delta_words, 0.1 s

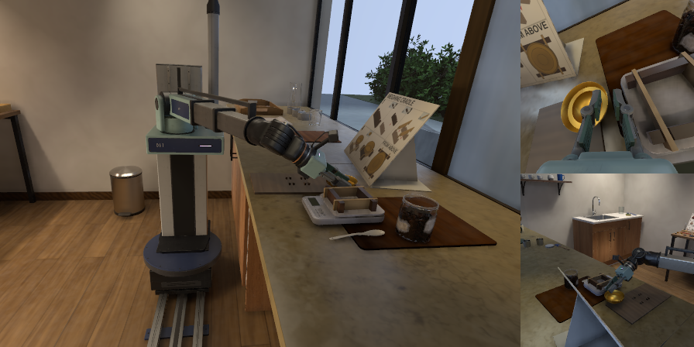R 247 299 789, 85 52 7, -7 25 -97, 20. Base. Camera 352, 2 34 94, 100 -5 0

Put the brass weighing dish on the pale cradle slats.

R right 0 close 20 B500500500
